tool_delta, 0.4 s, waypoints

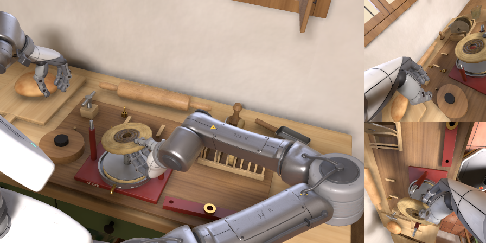R -57 775 860, -63 15 76, 15 99 -7, 10, tips 16 36 134, 26 61 136, 6 62 135, -12 61 132. L -303 706 1001, 0 100 0, -70 0 -71, 30, tips 15 -28 134, 25 -74 135, 6 -74 135, -11 -74 131. Base. Camera 929, 5 62 78, 100 -7 0

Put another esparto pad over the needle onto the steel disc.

R499504502501500501490t503530487i496482492m500494497r501495498 L500500500500500500499t500500500i500499500m500501500 B500500500
